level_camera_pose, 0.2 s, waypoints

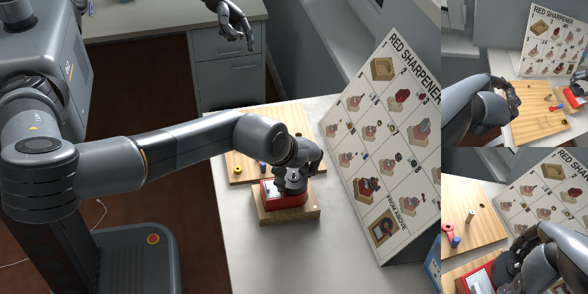R 104 719 613, 0 100 0, 78 0 63, 52, tips 16 9 124, 26 78 125, 6 78 125, -14 42 56. L -31 625 983, -19 58 -80, -94 -35 -4, 0, tips 35 -77 94, 30 -110 121, 6 -40 65, -13 -37 60. Base. Camera 1690, -5 71 70, 100 7 0
R526680403500600500578500563052t500500500i500500500m500500500r500500500 L492656496481558420406465496000t500500500i500500500m500500500r500500500 B500500500

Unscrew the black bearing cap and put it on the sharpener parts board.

R526680403500600500557500582038t501516499i499491499m500490498 L492656496481558421406465496000
